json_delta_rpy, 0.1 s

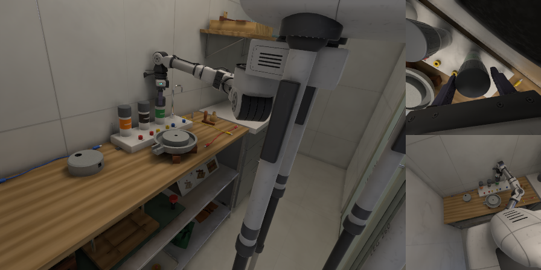R 840 -224 974, 0 0 -100, 73 -68 0, 69. Base. Camera 29 607 1325, 47 -77 -43, -82 -56 10

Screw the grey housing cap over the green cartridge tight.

{"arm": {"rotation": {"roll": 0.0, "pitch": 0.0, "yaw": 11.0}}}
